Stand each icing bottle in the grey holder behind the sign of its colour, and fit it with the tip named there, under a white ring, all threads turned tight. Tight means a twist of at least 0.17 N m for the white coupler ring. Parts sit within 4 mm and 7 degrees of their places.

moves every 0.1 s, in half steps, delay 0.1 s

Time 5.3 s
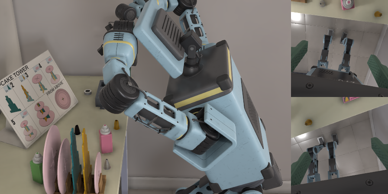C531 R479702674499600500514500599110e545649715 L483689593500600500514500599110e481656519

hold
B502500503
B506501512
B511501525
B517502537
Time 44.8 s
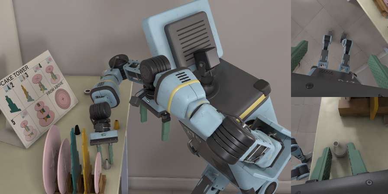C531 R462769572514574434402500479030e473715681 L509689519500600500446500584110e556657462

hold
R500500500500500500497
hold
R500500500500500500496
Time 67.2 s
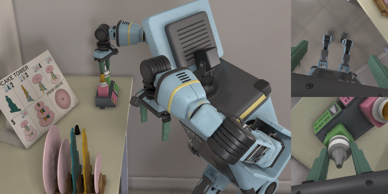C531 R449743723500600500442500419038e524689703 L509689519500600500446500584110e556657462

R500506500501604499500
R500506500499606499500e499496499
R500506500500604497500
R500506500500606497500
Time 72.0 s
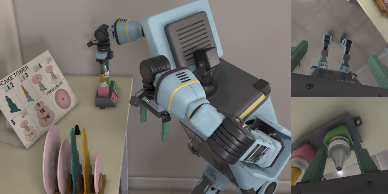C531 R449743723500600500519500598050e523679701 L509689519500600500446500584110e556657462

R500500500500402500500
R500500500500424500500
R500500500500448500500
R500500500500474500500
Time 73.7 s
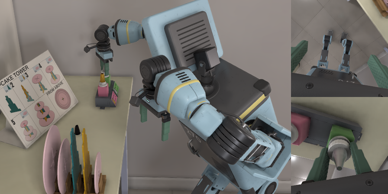C531 R449743722500600500462500592038e523682702 L509689519500600500446500584110e556657462

R500500500500600500500
R500500500501600499500
R500500500501600499500
R500500500500598500500
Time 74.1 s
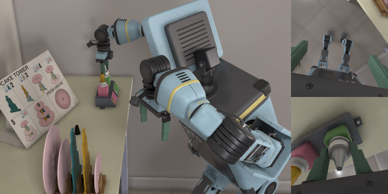C531 R449743722500600500536500593038e522678700 L509689519500600500446500584110e556657462

R500500500501600499500
R500500500500600497500e494488494
R501500501500600497500
R501500501501598499500
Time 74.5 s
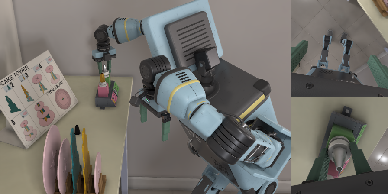C531 R449743722500600500590500543038e521675699 L509689519500600500446500584110e556657462

R503502500501600499500
R503502500500600497500
R501502501500600497500
R501502499500598497500
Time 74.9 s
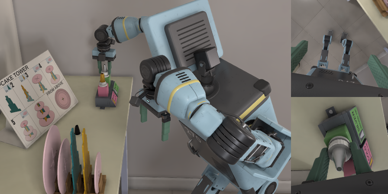C531 R449743723499600500595501469038e520670697 L509689519500600500446500584110e556657462

R501502499500600497500
R503502500500600497500
R503502500500596497500
R503502500499576496500
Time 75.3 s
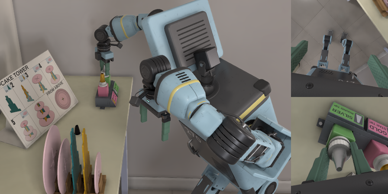C531 R449743723499600501548501412038e517665694 L509689519500600500446500584110e556657462

R501502499497548497512
R501502499499524499500
hold
hold
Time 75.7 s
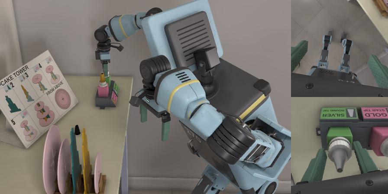C531 R449744723499600500518500402050e515662692 L509689519500600500446500584110e556657462

R500498500499492499500
R500498500499456499500
R497500500500418500500
R497500500499402501500
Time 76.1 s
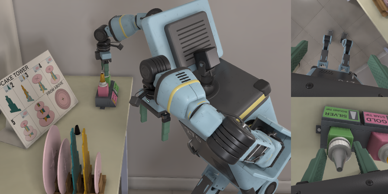C531 R449744722500600500540500409050e515663693 L509689519500600500446500584110e556657462

R500500500499398501500
R500500500499398501500
R500500500499398501500
R500500500500398500500
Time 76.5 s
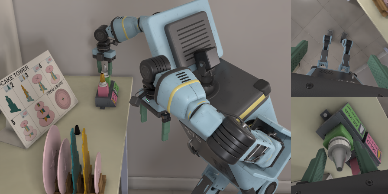C531 R449744722500600500593500463050e519669696 L509689519500600500446500584110e556657462

R500500500500400500500
R500500500499398501500
R500500500499398501500
R500500500500398500500
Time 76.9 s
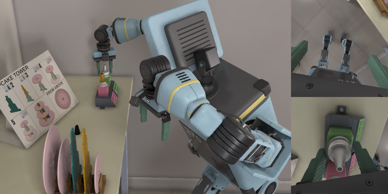C531 R449744723500600500592500538050e521674699 L509689519500600500446500584110e556657462

R500500500500398500500
R499500499499396501500
R499500499499396501500
R500500500500398500500
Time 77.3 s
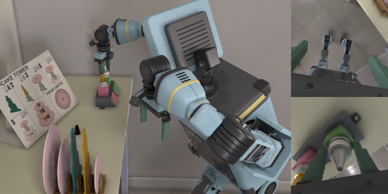C531 R449744722500600500538500592050e522678700 L509689519500600500446500584110e556657462

R500500500500398500500
R500500500499398501500
R500500500499402501500
R500500503500424500500
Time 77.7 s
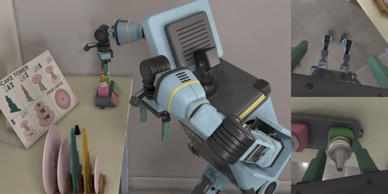C531 R449744722500600500463500593050e523682702 L509689519500600500446500584110e556657462

R500500500500450500500
R500500500500474500500
R500500500
hold
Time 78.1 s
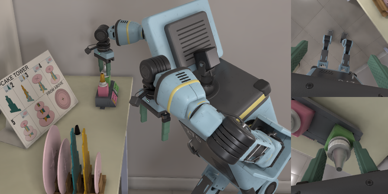C531 R449744723500600500435500576050e523684702 L509689519500600500446500584110e556657462

R500500500500502500485
hold
R500500500500500500500
hold
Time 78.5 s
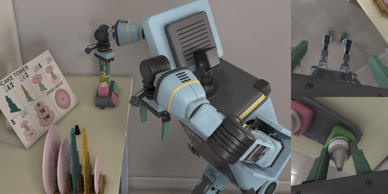C531 R449744722500600500435500576038e523684702 L509689519500600500446500584110e556657462

R500500500500506500500
R500500500500542500495
R500500500501580499500
R500500500501596499500
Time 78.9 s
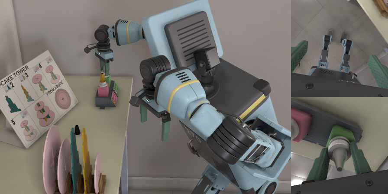C531 R449744722500600500453500588038e523683702 L509689519500600500446500584110e556657462

R500500500501598499500
R501500501501600499500
R501500501501600499500
R501502501501600499500
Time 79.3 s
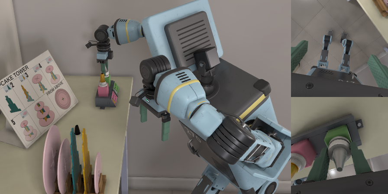C531 R449744722499600500527500596038e522679701 L509689519500600500446500584110e556657462

R501502501501600499500e496488496
R500502500500600497500
R500502500500600497500
R503502500501600496500
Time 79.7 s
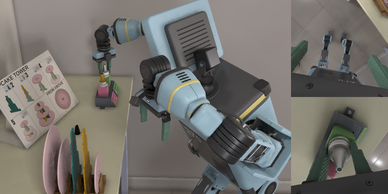C531 R449744723499600500586501552038e522676700 L509689519500600500446500584110e556657462

R503502500500600497500
R503502500500600497500
R503502500500598497500
R501502499499598496500
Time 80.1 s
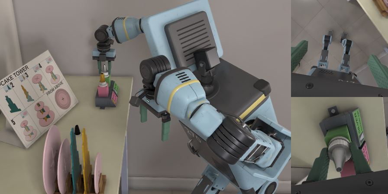C531 R449744723499600500598501479038e520671697 L509689519500600500446500584110e556657462

R501502499499600496500
R501502499499600496500
R503502500500596497500
R503502500500576497500
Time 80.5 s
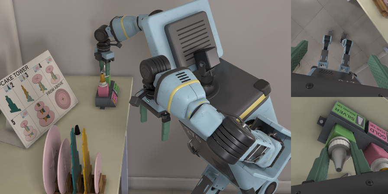C531 R449744723499600501557501418038e517666694 L509689519500600500446500584110e556657462

R501502499497550497500
R501502499497526497500
hold
hold
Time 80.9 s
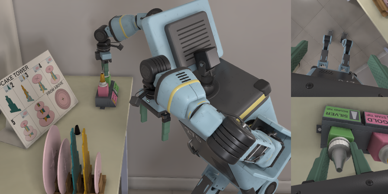C531 R449744723500600501533501406037e515663693 L509689519500600500446500584110e556657462

R499502499499512499516
hold
hold
hold
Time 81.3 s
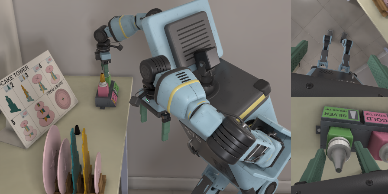C531 R449744722500600500529500404053e515663693 L509689519500600500446500584110e556657462

R501496501
R500486500
R500472500
R500446500
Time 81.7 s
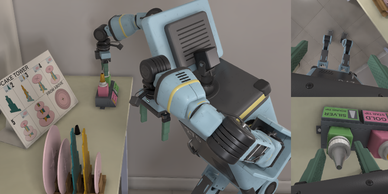C531 R449742722501600500528500404053e515663692 L509689519500600500446500584110e556657462

R499424499499496501500
R496420487500478500500
R489430472500458500504
R478458443500444500500
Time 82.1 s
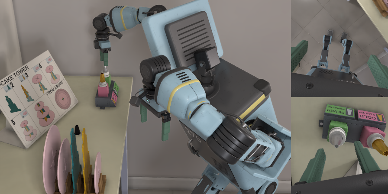C531 R448726720500600500539500408054e517659690 L509689519500600500446500584110e556657462

R467486415499438501500
R465500400500436500500
R465502400500438500500
R463502402499438501500
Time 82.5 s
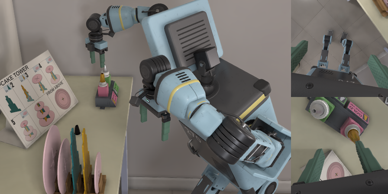C531 R442723702500600501576500435057e517657689 L509689519500600500446500584110e556657462

R462506400497436500500
R463512402499436499500
R465520403500438500500
R465528406499438501500
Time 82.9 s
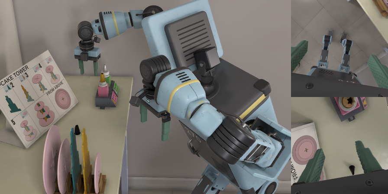C531 R433725680501600500598499479057e510659689 L509689519500600500446500584110e556657462

R465536406499436501500
R466540410499438501500
R468540409499438501500
R466540408499438501500e434542486
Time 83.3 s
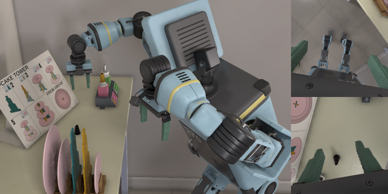C531 R426733659500600500596500527057e498666688 L509689519500600500446500584110e556657462

R468540412500440500500e431544480
R470538417499444499500e435542476
R472534427497450500500e444528471
R471532430499450501500e450498457
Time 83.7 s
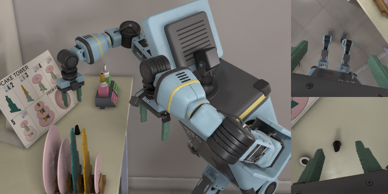C531 R419742640501600500575499566057e483675684 L509689519500600500446500584110e556657462

R472532425499448501500e450472440
R470534420499446501500e447474431
R467536415499442501500e443490427
R468540412499440501500e443502424
